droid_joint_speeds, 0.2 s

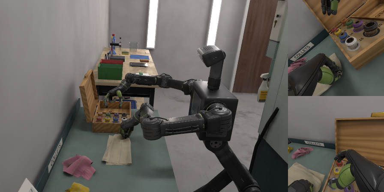R joints 72 61 -63 99 -92 50 -133, 557 -202 167, 0 64 -77, 100 1 0, 66, tips 15 6 124, 24 87 125, 6 87 125, -10 40 66, -21 39 60. L joints 81 6 -96 98 -139 83 -85, 469 -93 18, 2 -5 -100, -100 6 -2, 0, tips 15 -38 125, 25 -49 125, 6 -51 125, -10 -41 58, -21 -40 52. Torso joints 396. Base. Camera 484 1286 792, -7 -93 -35, -100 5 7

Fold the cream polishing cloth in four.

[-0.04, -0.02, -0.01, 0.04, -0.05, -0.07, 0.07, 0.31, 0.000, 0.000, 0.000, 0.000, 0.000, 0.000, 0.000, 0.000, 0.000, 0.000, 0.000, 0.000, 0.000, 0.000, 0.000, 0.15, 0.05, 0.11, 0.05, 0.17, 0.07, -0.09, 1.00, 0.000, 0.000, 0.000, 0.000, 0.000, 0.000, 0.000, 0.000, 0.000, 0.000, -0.003, -0.007, 0.000, 0.000, 0.000, 0.000, 0.000, 0.000, 0.00]
